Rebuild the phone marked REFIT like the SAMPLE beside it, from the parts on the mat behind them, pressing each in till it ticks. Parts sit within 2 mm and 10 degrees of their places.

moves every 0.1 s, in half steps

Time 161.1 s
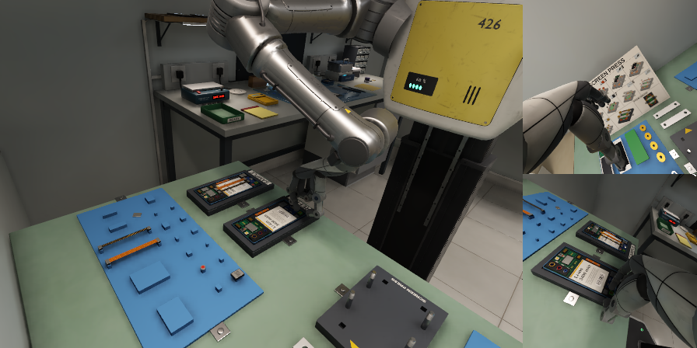C530 R529596378495598480439513578011t517535623i516576628m506547580r489543571e488501403 L562527274500600500575500566103t509510633i525388635m507387635r489387631e666502276

R457486447504502506500i501494496
R448490437504502506500i501492497
R442494432504502506500i501495498
R442496430504502506500
R441498430503500508500
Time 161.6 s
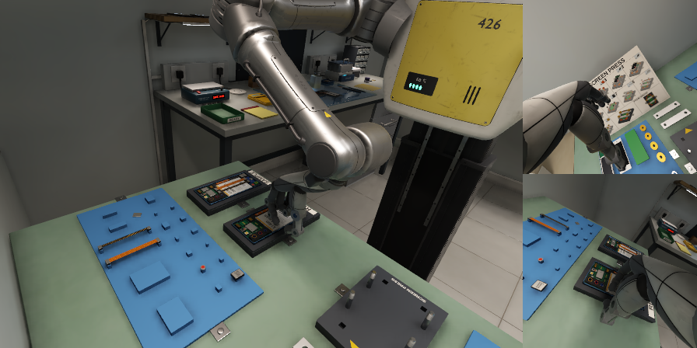C530 R514594360490598485440506580008t517533623i518569624m506547580r489543571e490498400 L562527274500600500575500566103t509510633i525388635m507387635r489387631e666502276

R441500430503500508500
R443502433503502508500
R447502439501502507500
R460504451502500505500
R471504466502500505500
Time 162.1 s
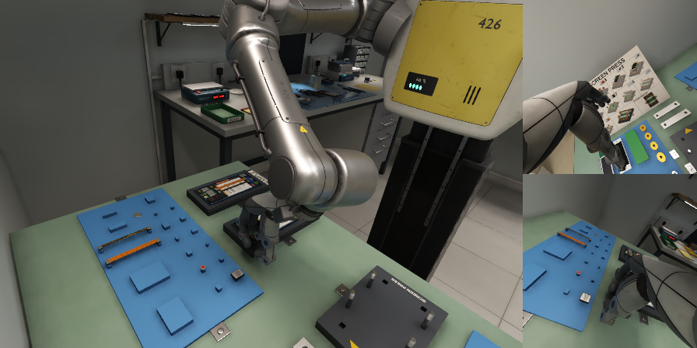C530 R501595344485598490441500581008t517533623i518569624m506547580r489543571e495500394 L562527274500600500575500566103t509510633i525388635m507387635r489387631e666502276

R482504480
R489502489500500504500
hold
hold
hold
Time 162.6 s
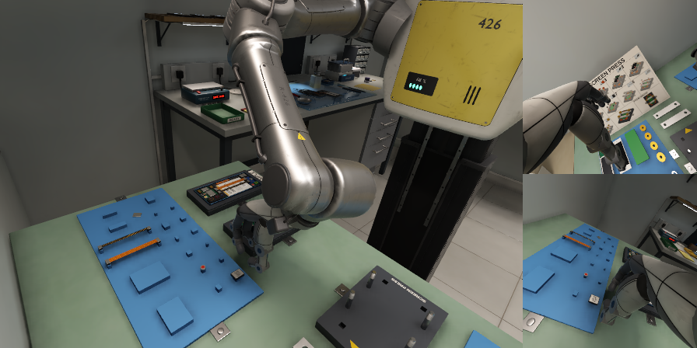C530 R499596342483598491441498581008t517533623i518569624m506547580r489543571e498502391 L562527274500600500575500566103t509510633i525388635m507387635r489387631e666502276

R486508481
R472518464498498499500
R479520472
R491516490
R499510502
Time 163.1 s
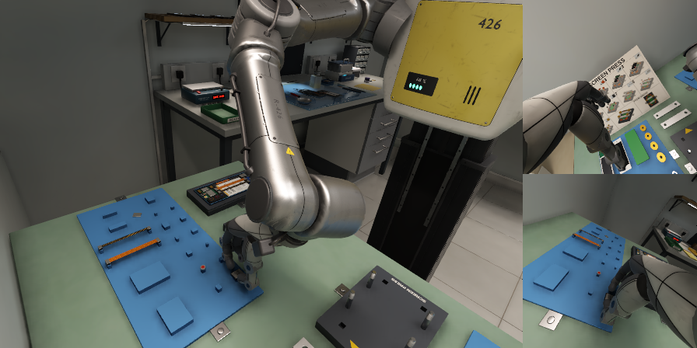C530 R495600336483598490441498580008t517533623i518569624m506547580r489543571e500505389 L562527274500600500575500566103t509510633i525388635m507387635r489387631e666502276

hold
hold
hold
Rt500504500i500496500
Rt501506500i501494500
hold
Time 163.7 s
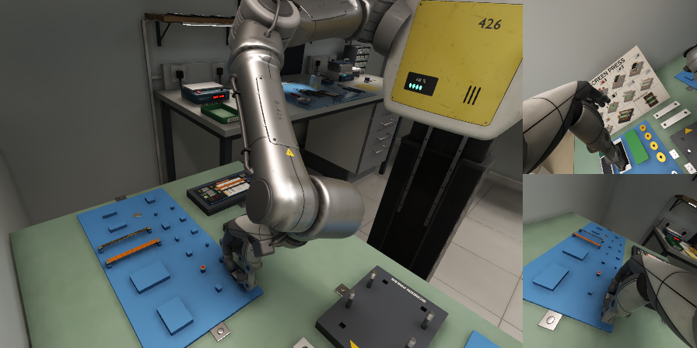C530 R495600336483598490440498580004t517536623i518566624m506547580r489543571e500506389 L562527274500600500575500566103t509510633i525388635m507387635r489387631e666502276

Rt501506500i501494500
Rt501506500i500494500
R501500503t500503499i500497498
Rt501506497i501494496m500500498r500500498
Rt501507496i501493495m501500496r500500497
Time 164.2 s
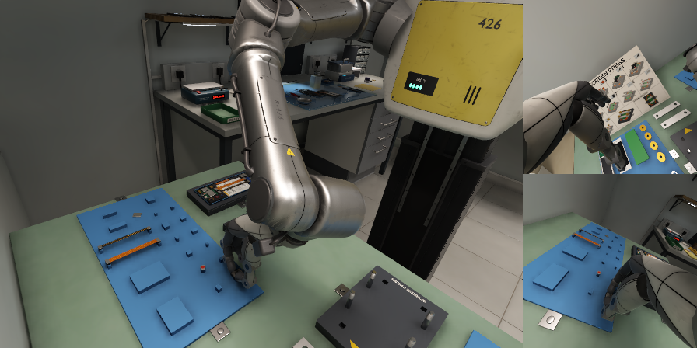C530 R495600336483598490440498580000t518539623i519564625m506547579r489543571e500506389 L562527274500600500575500566103t509510633i525388635m507387635r489387631e666502276

Rt501507497r500500497
Rt501507498i501493497m500500497r500500497
Rm500500497r500500497
hold
Rt500507498m500500497r500501497
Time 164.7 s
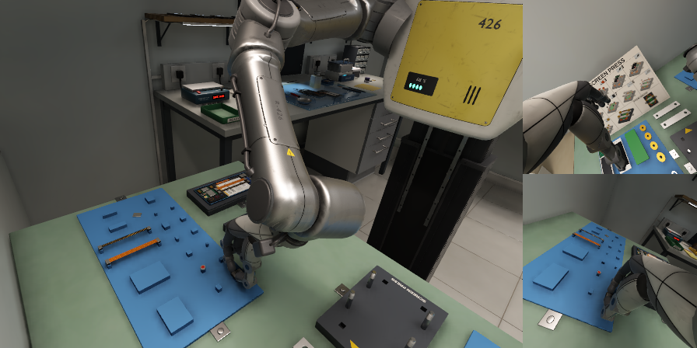C530 R495600336483598490440498580000t518539623i519564624m507547574r489544566e500506389 L562527274500600500575500566103t509510633i525388635m507387635r489387631e666502276

R501496503
R500488504t500506498m500500497r500501497
R505482515
R512476533t500507497m500500497r500501498
R523476555
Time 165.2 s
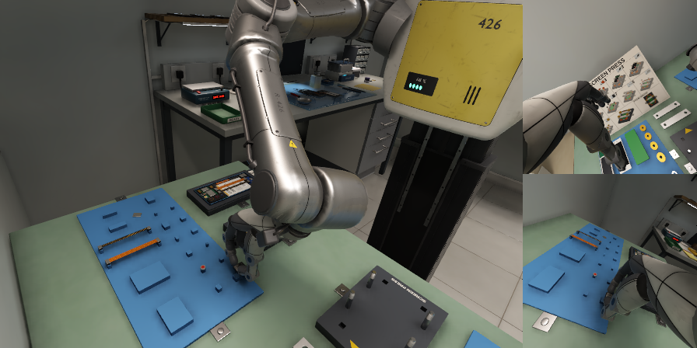C530 R496597339483598489440498580000t518539623i519564624m507547570r489545562e498503391 L562527274500600500575500566103t509510633i525388635m507387635r489387631e666502276

R532478574
R536484585t500507497m500502499r500501499
R538490590
R539494592
R539496592503502499500
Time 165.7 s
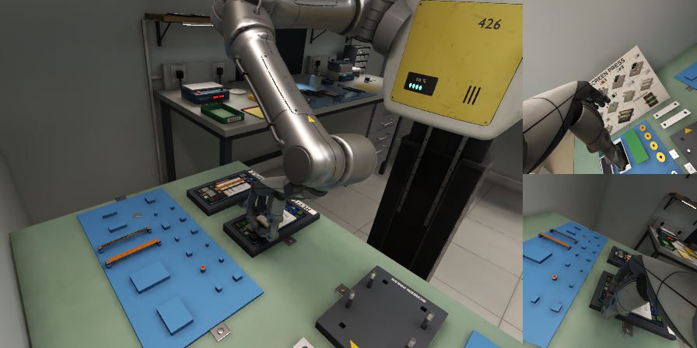C530 R505594360483598489440499580002t518539623i519564625m507549568r489546560e490497400 L562527274500600500575500566103t509510633i525388635m507387635r489387631e666502276

R539500592
R540502591
R538506590
R536508585
R530510569
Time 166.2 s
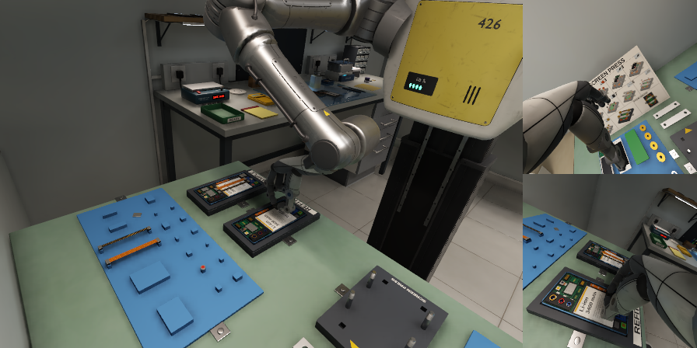C530 R516594383483598489441499580002t518539623i519564625m507549568r489546560e486498406 L562527274500600500575500566103t509510633i525388635m507387635r489387631e666502276

R521510548
R513508531t500506498
R509504519t500506498
R506502511t500506497
Rt500507497
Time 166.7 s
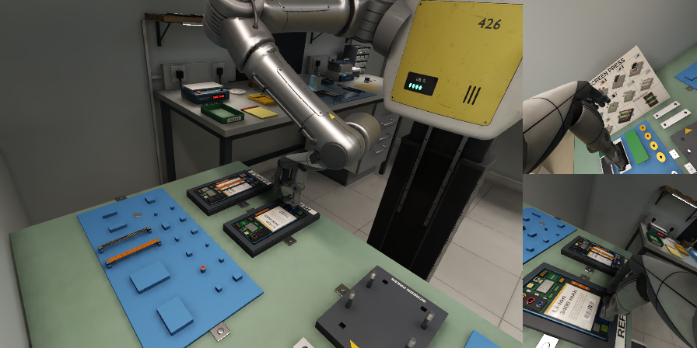C530 R519596390483598490441498581002t518539623i519564624m507549568r489546560e485501407 L562527274500600500575500566103t509510633i525388635m507387635r489387631e666502276

Rt500507497
Rt500507498
Rt500506498
R498502504t500506498e504496495
R498508504t500507498e502498496
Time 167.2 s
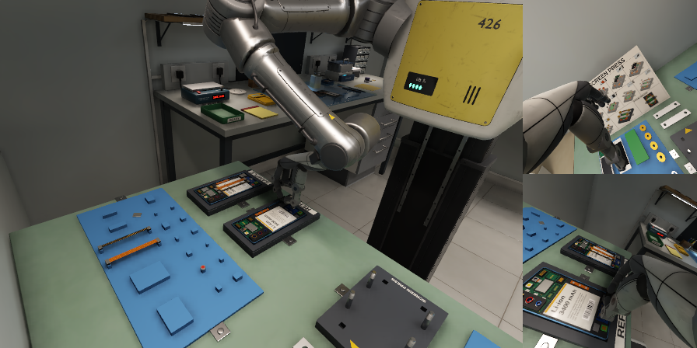C530 R519597391483598490441498581002t518539623i519564624m507549568r489546560e485501407 L562527274500600500575500566103t509510633i525388635m507387635r489387631e666502276

R499510502t500507498e500508500
R499508502t500507497e499510502
Rt500507497e500504500
Rt500507497
Rt500503499i501496498
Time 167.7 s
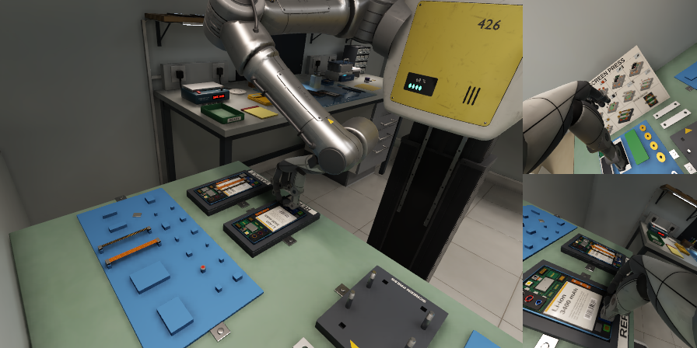C530 R519598391483598490441498581002t518539623i519564625m507549568r489546560e486502407 L562527274500600500575500566103t509510633i525388635m507387635r489387631e666502276

R501500503t500500501i500499500
Rt500499500i500501500
Rt500499500
Rt500498500i500502500
Rt499495500i499504500m500499505r500498505
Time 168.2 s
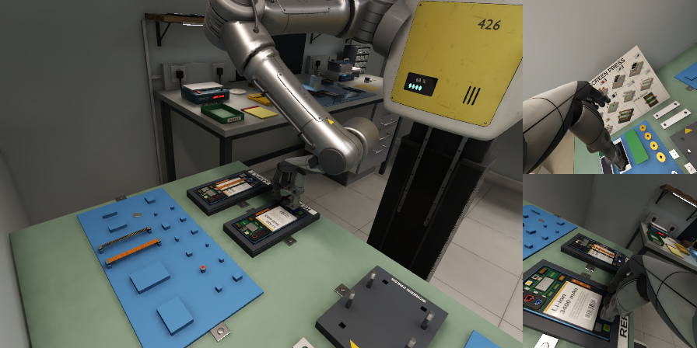C530 R519599391483598490441498581003t517538623i519565625m507549568r489546560e486502406 L562527274500600500575500566103t509510633i525388635m507387635r489387631e666502276

Rt499496499i499502499m500499506r500497507
Rm500500506r500498507
Rm500499506r500499505
Rr500500503
Rm500499504r500500502
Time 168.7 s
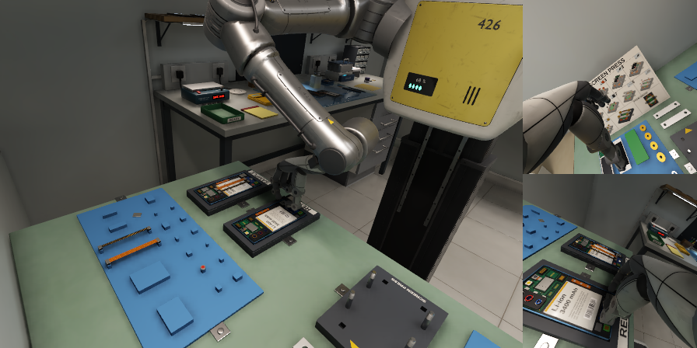C530 R519599391483598490441498581007t517534622i518568624m507547577r489543569e486502406 L562527274500600500575500566103t509510633i525388635m507387635r489387631e666502276

Rr500500502
Rm500500502
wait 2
R500494504
R501490503498500499500
R505490498490498492500
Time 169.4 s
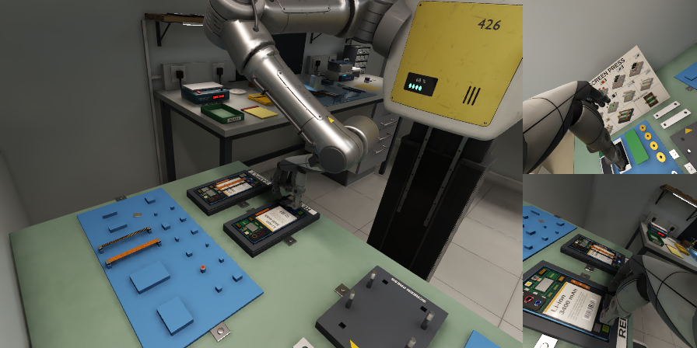C530 R519598391484598490441499581007t517534622i518568624m507546580r489543571e485501407 L562527274500600500575500566103t509510633i525388635m507387635r489387631e666502276

R509494495485496483500
R511498494481494479500
R511500494481494479500
R507502499488496486500
R502504501
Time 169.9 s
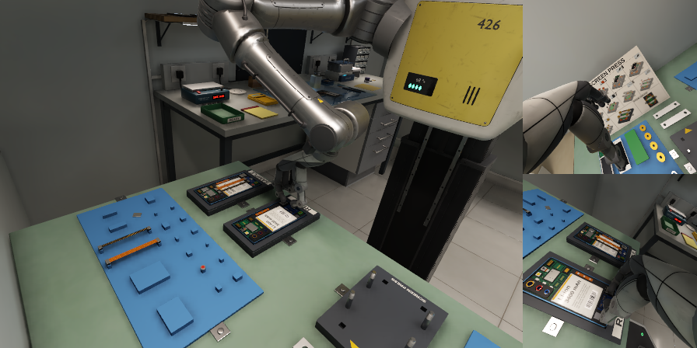C530 R522597388499597476439519577007t517534622i518568624m507546580r489543571e480499416 L562527274500600500575500566103t509510633i525388635m507387635r489387631e666502276

R498510504
R498514506
R498514506
R498516504
Ri499504503
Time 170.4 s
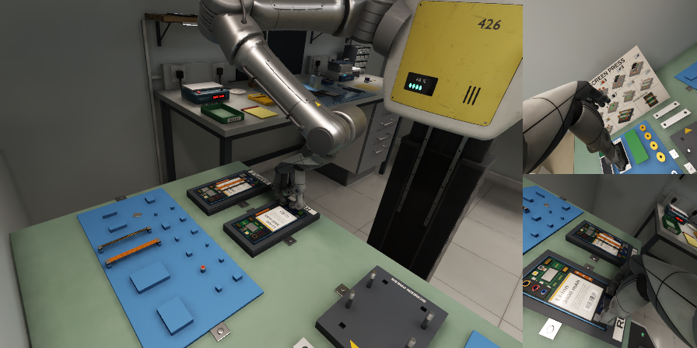C530 R521600389499597476439518577005t517534622i519563620m507546580r489543571e480501416 L562527274500600500575500566103t509510633i525388635m507387635r489387631e666502276

Ri499506505
Ri498507506
Ri498508506
Ri498509506
R501504498i498510506
R503494497i498511507
R503486497i498511506
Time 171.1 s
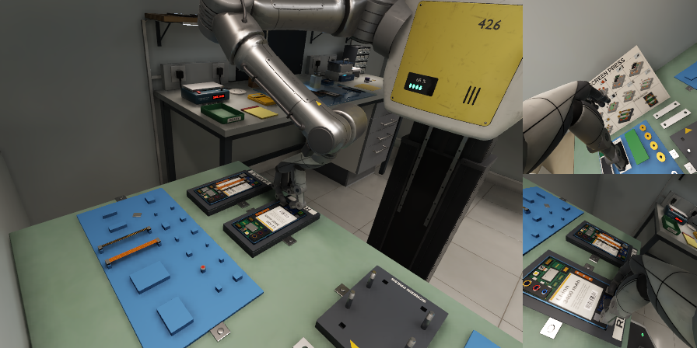C530 R522598389499597476439518577006t517534622i519566624m507547580r489543571e480500416 L562527274500600500575500566103t509510633i525388635m507387635r489387631e666502276

R498482499t500501500i499503502
R478482495501502503500i500496498
R454486485502502505500t500504499i502489495m500500498r500500498
R432490476504502506500t500505498i502490495m500500496r500500497
R416492472504502506500t500499500i500499499m500500501r500500501
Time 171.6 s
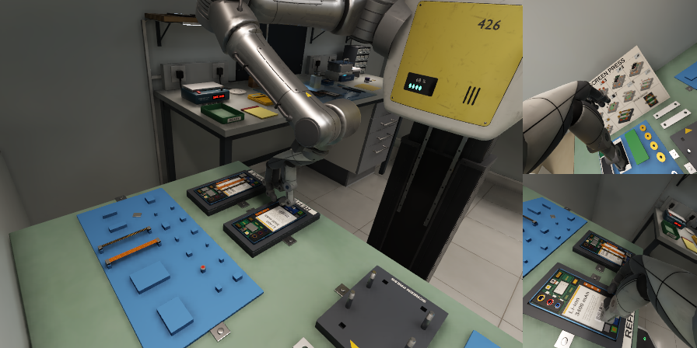C530 R513595385496597478439515578001t518537621i519562622m507547578r489543570e479495419 L562527274500600500575500566103t509510633i525388635m507387635r489387631e666502276

R408492470504502506500t500500501i499503501r500500502
R406494470504502506500i499504502e497482512
R406496470504502506500
R409496469504502506500
R409498469504502506500
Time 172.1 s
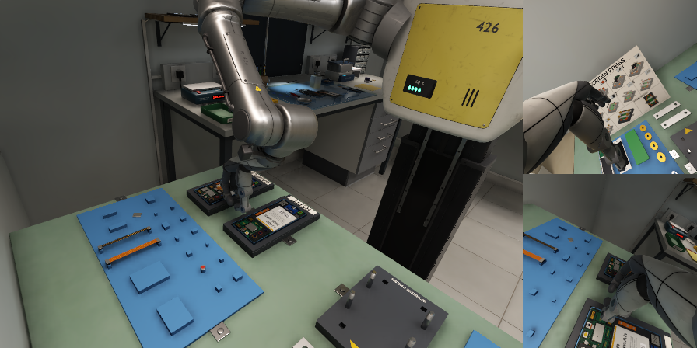C530 R488594376492598483440509580003t517537622i518565624m507546580r489543571e478491423 L562527274500600500575500566103t509510633i525388635m507387635r489387631e666502276

R406500470504502506500
R406500470503502508500
R409502469503502508500
R413502470503502508500
R420504473504502506500
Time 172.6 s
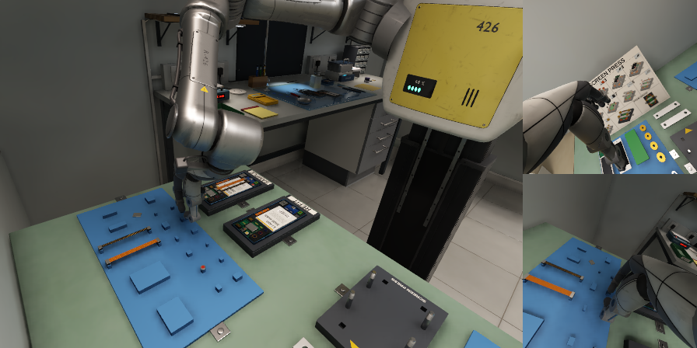C530 R463594368486598488442502581003t517537622i518565624m507546580r489543571e478494420 L562527274500600500575500566103t509510633i525388635m507387635r489387631e666502276

R438504478504502506500
R457504484504502506500
R473502491
R484502496500500504500
hold
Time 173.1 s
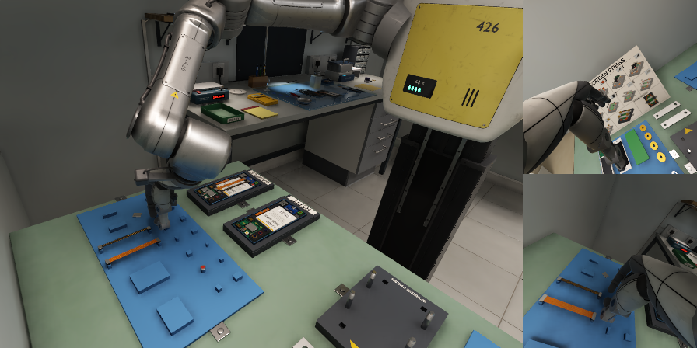C530 R452595364483598491443497582003t517537622i518565624m507546580r489543571e480497416 L562527274500600500575500566103t509510633i525388635m507387635r489387631e666502276

hold
hold
R483510499
R468520498
R476522501
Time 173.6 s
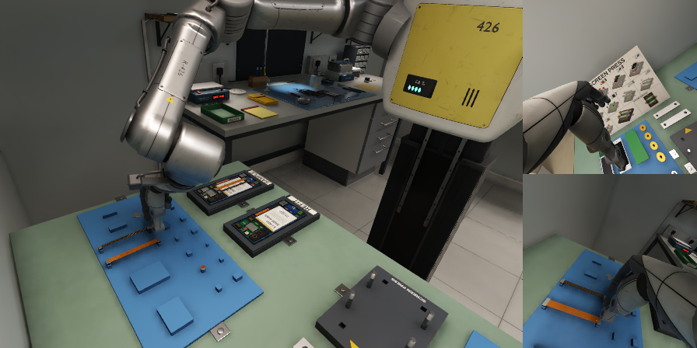C530 R448598363482598491443497582003t517537622i518565624m507546580r489543571e481500415 L562527274500600500575500566103t509510633i525388635m507387635r489387631e666502276

R493516501
R501508503
R501502503
hold
hold
Rt500501500i500498500
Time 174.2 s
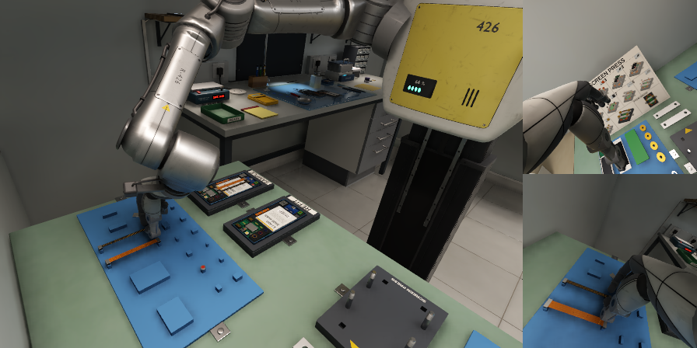C530 R447600363482598491443497582003t517537622i518565624m507546580r489543571e481502415 L562527274500600500575500566103t509510633i525388635m507387635r489387631e666502276

Rt501505500i501495500
hold
R501498503500502500500t501505500i501495500
Rt501505500i500495500
Rt500501500i500499500
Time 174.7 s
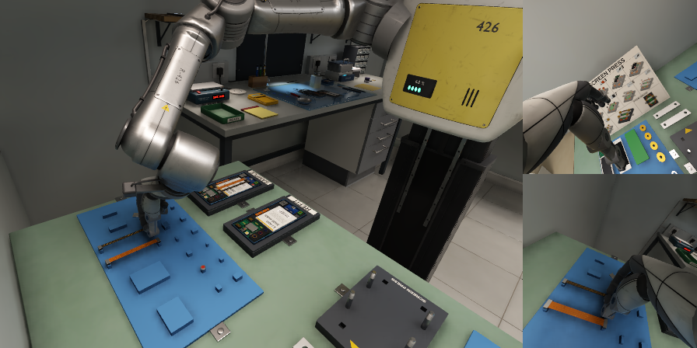C530 R447600363482598492444497582000t518542623i519560625m507546580r489543571e481502415 L562527274500600500575500566103t509510633i525388635m507387635r489387631e666502276

Rt500503498i500496497m500501499r500500499
Rt500506497i501493496m500500497r500500497
Rt500507497i501493496m500500496
Rt501508497r500500497
Rt501508497m500500497r500500497
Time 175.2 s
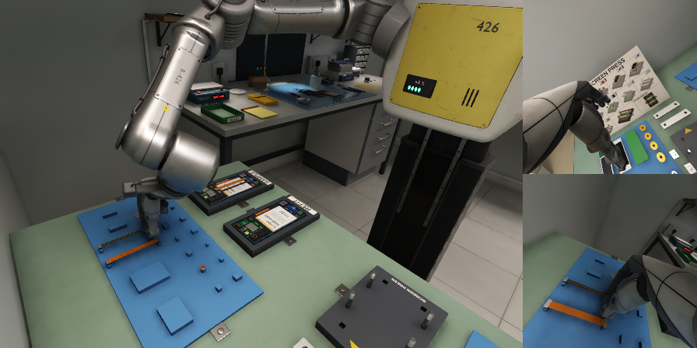C530 R447600363482598491444497582000t518541622i519560624m507547576r489543568e481502415 L562527274500600500575500566103t509510633i525388635m507387635r489387631e666502276

Rt501508497m500500497r500500497
Rt501507497m500500497r500500497
Rt501507497m500500497r500501497
R501492503t500507497m500500497r500501497
R505484504
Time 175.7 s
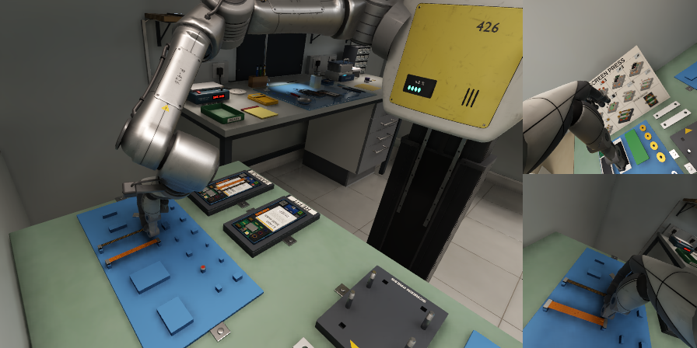C530 R447600363482598492443497582000t518542622i519560624m507547572r489544563e481502415 L562527274500600500575500566103t509510633i525388635m507387635r489387631e666502276

R524478510t500507497m500500497r500501498
R550476516
R577478523
R592482528t500507497m500501499r500501499
R602488530
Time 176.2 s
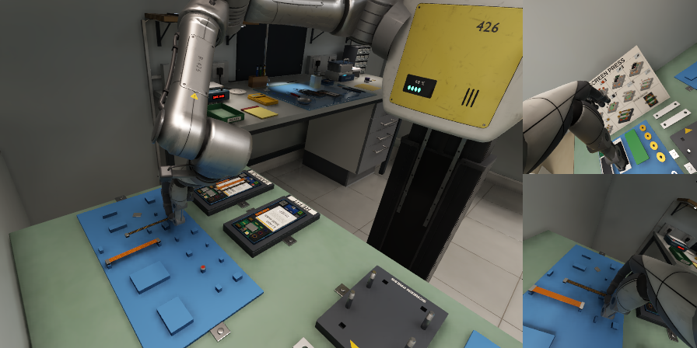C530 R462595367481598491443497582000t518542622i519560624m507547569r489546561e480495417 L562527274500600500575500566103t509510633i525388635m507387635r489387631e666502276

R606492531501500498500
R606494531t500507497m500501499e507490483
R606496531t500507497
R606498531t500507498
R608504532t500507498
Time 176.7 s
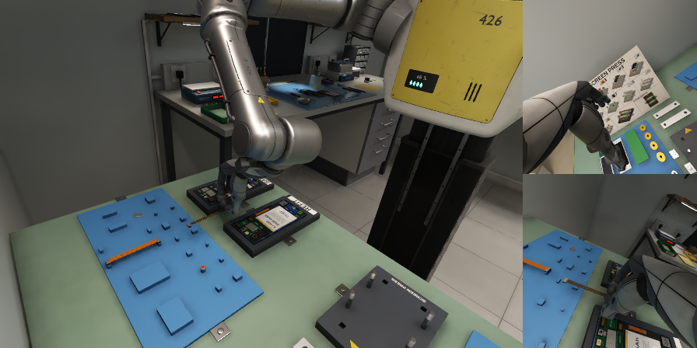C530 R489593375482598491443497582000t518542622i519560624m507549567r489546561e481493414 L562527274500600500575500566103t509510633i525388635m507387635r489387631e666501276

R607502530t500507497
R607506530t500507497
R601508529t500507497
R591510527t500507497
R567508521t500507497
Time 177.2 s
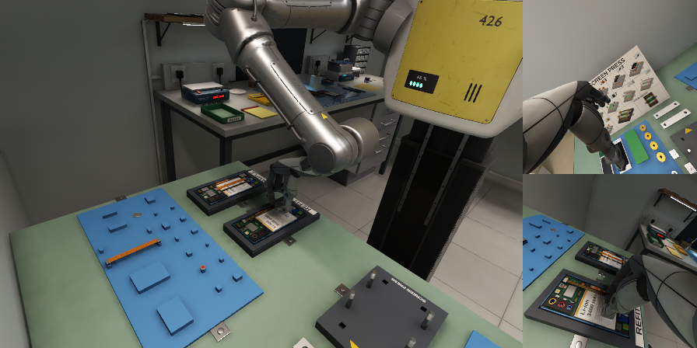C530 R516595382482598491443497582000t518542622i519560624m507549567r489546561e487499404 L562527274500600500575500566103t509510633i525388635m507387635r489387631e666501276

R546508515t500507497
R526506511t500507497i502492496
R515504506t500507497
R507500505t500507497
Rt500507498
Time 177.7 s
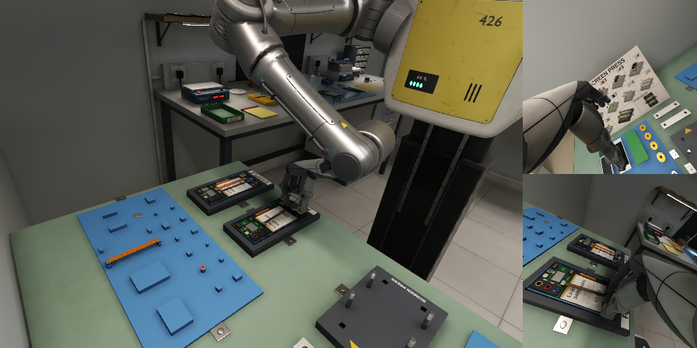C530 R523596384482598491443497582000t518542622i520560624m507549567r489546561e489503401 L562527274500600500575500566103t509510633i525388635m507387635r489387631e666501276

Rt500507498
Rt500507498
Rt500507497
R500502500500504500500t500507497
R500504500500510500500t500507497
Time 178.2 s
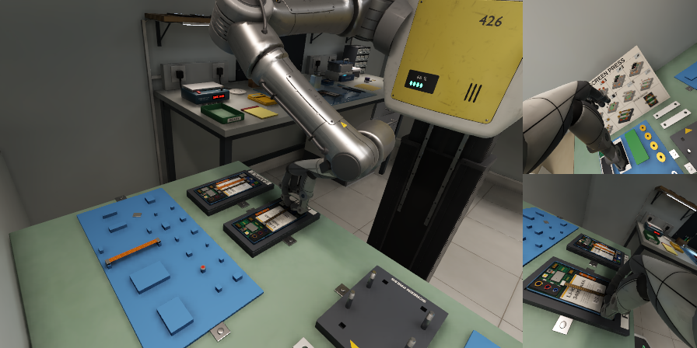C530 R523597384482598492444497583000t518542623i520560624m507549567r489546561e489503401 L562527274500600500575500566103t509510633i525388635m507387635r489387631e666501276

R501506503t500507497
R500508504t500507497
R499508502t500507497
R499504502
R501502503
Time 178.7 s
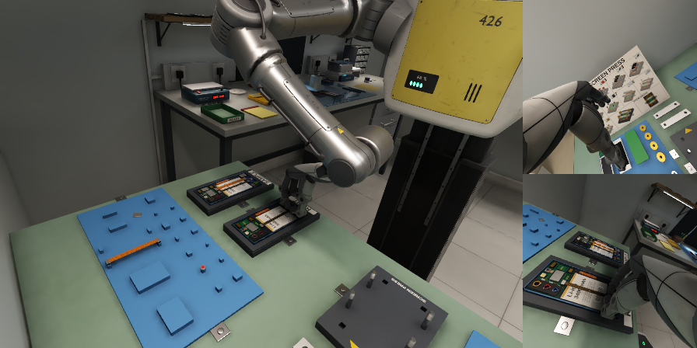C530 R523599384482598492447497585000t518542623i520560624m507549567r489546561e489505401 L562527274500600500575500566103t509510633i525388635m507387635r489387631e666501276

hold
hold
hold
Rt500504499i500496498
Rt500501500i500499500
Rt500499500i500501500
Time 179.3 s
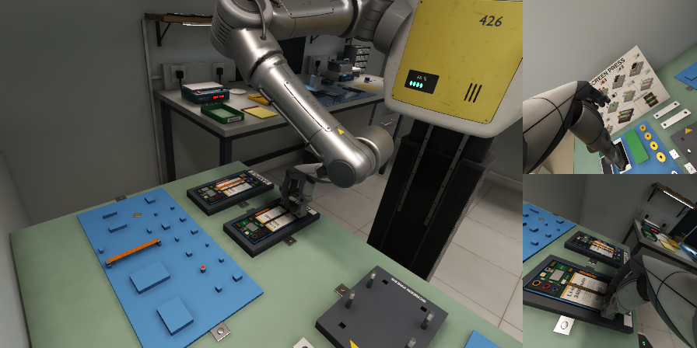C530 R523599384482598492447497585000t518541623i520560624m507549567r489546561e489505401 L562527274500600500575500566103t509510633i525388635m507387635r489387631e666501276

hold
Rt500498500i500502500
Rt499496500i499504500m500499505r500498504
Rt499496500m500499506r500497507
Rm499500506r500498507
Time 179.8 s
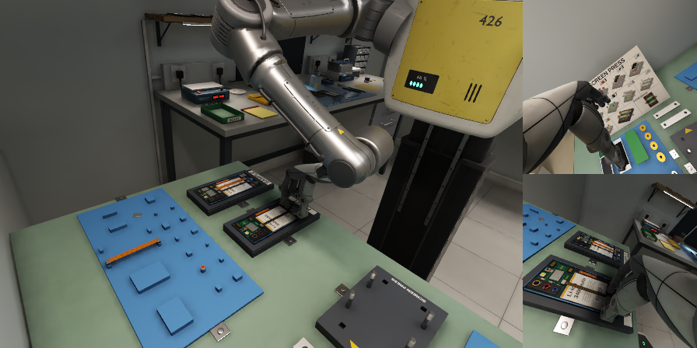C530 R523599384482598492447497585003t517537623i519564624m507548572r489544566e489505401 L562527274500600500575500566103t509510633i525388635m507387635r489387631e666501276

Rm499500507r500500506
Rr500500504
Rm500499504
Rm500500502
Rm500500502
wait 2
R501492503
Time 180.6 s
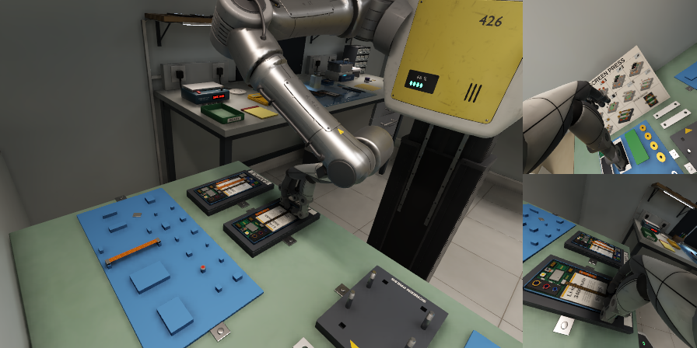C530 R523599384482598492447497585003t517537623i519565624m507547580r489543571e489505401 L562527274500600500575500566103t509510633i525388635m507387635r489387631e666501276

R499488502498500499500
R492490492492496492500
R485494483486492486500
R478496474483488484500
R475498468481488483500
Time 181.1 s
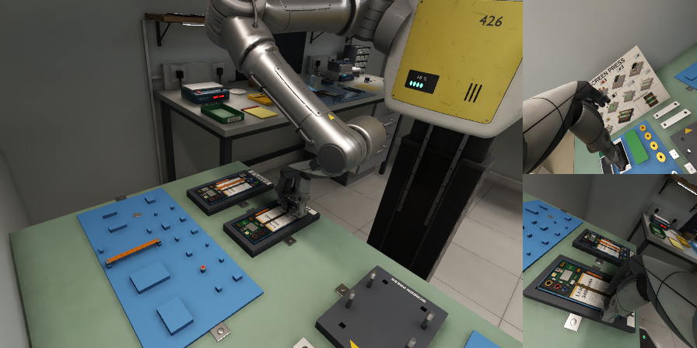C530 R521597380490598484443508582003t517537623i519565624m507547580r489543571e486501407 L562527274500600500575500566103t509510633i525388635m507387635r489387631e666501276

R478498469481488483500
R481498477483490484500
R489502489489494489500
R496504500
R498508504
